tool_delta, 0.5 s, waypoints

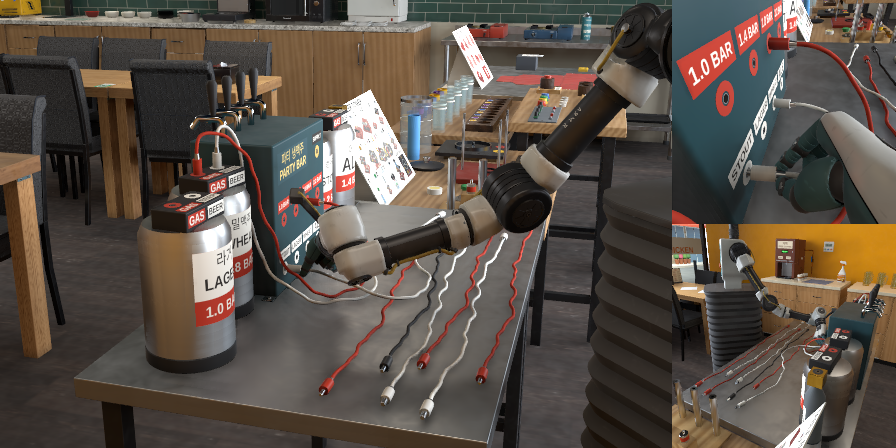R -66 581 1571, -55 77 32, 41 -8 91, 0, tips 9 43 123, 16 59 127, 6 45 63, -10 42 56, -22 42 51. Base. Camera 630, 0 30 95, 100 0 0

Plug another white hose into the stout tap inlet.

R516492506502503499501t508514495i504476491m500499501r500500500l500500500 B500500500
